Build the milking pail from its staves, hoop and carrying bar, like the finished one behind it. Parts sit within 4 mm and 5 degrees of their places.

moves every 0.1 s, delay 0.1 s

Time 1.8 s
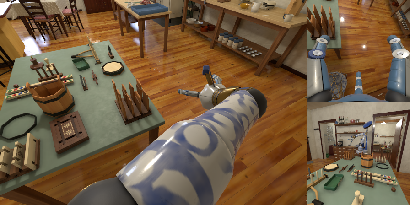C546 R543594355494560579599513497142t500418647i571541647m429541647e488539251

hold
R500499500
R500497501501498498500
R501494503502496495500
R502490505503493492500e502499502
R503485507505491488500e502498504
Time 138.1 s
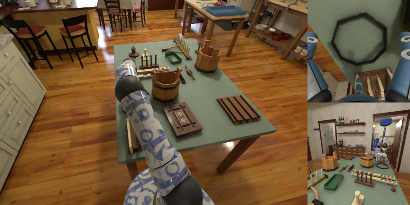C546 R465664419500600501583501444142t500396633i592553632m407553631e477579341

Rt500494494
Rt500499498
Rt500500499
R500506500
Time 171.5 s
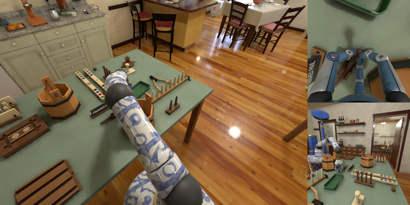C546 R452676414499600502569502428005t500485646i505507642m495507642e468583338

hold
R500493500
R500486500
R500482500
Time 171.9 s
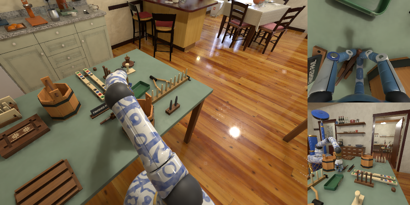C546 R452674414499600502569502428005t500485646i505507642m495507642e469582338

R501478500
R506468500501500501500
R512458501502500503500
R520454502504500505500
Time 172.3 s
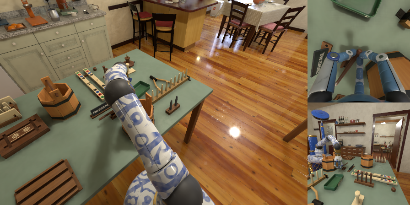C546 R455660414497600504569505428005t500485646i505507642m495507642e471574335

R528455503507501507500
R534458504509501509500
R538461504510500510500
R541465505510500510500
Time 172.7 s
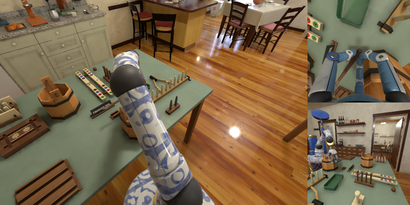C546 R468642416485597517567523429005t500485646i505507642m495507642e483557327

R543467505511501510500
R545469505511501510500
R547472505511501510500
R548475505510501510500
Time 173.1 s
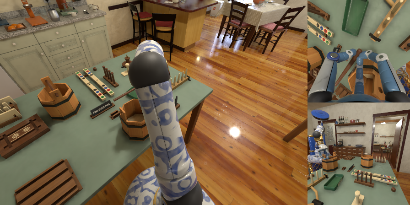C546 R487629418471590533561544434005t500485646i505507642m495507642e498546321

R549477506510501510500
R550480506511501510500
R551484506512501510500
R553490506511501510500
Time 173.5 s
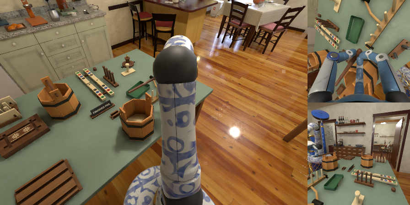C546 R508620421459578547552562441005t500485646i505507642m495507642e511543319

R553495507511500510500
R550505507509500509500
R543515506507501507500
R530524504505501504500
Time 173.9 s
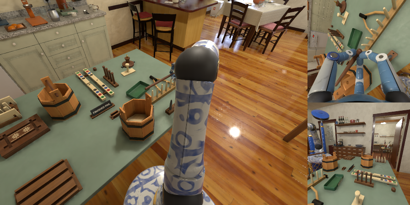C546 R529622424450566557543575450005t500485646i505507642m495507642e523546324

R517529501
R504526497
R495518493500500500500
R494509494
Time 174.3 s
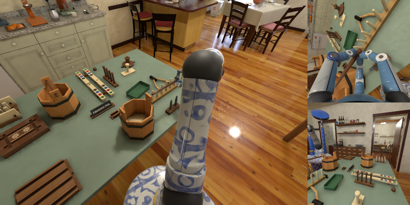C546 R533631423450564558542577452005t500485646i505507642m495507642e526550328

hold
R499500500
hold
hold
